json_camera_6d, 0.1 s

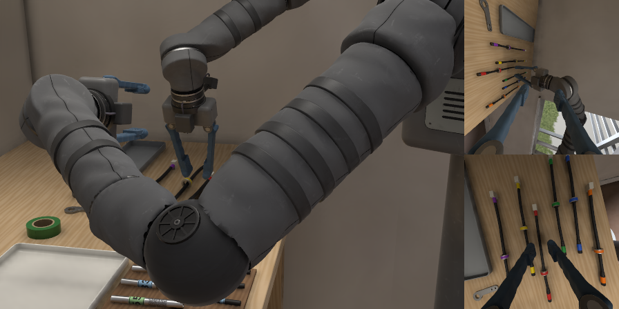R -72 31 1316, 7 83 55, 96 9 -26, 27. L -159 -73 1063, 27 -8 96, 6 -99 -9, 58. Camera 1295, -1 -95 -32
{"right": {"position": [-0.072, 0.031, 1.316], "rotation": [0.267, -0.544, 0.796, 0.961, 0.089, -0.261], "gripper": 0.027}, "left": {"position": [-0.159, -0.073, 1.063], "rotation": [-0.961, -0.081, 0.265, 0.058, -0.994, -0.095], "gripper": 0.058}}

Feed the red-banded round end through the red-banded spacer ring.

{"right": {"position": [-0.051, -0.014, 1.299], "rotation": [0.267, -0.544, 0.796, 0.961, 0.085, -0.264], "gripper": 0.048}, "left": {"position": [-0.159, -0.073, 1.063], "rotation": [-0.961, -0.082, 0.265, 0.058, -0.994, -0.094], "gripper": 0.058}}
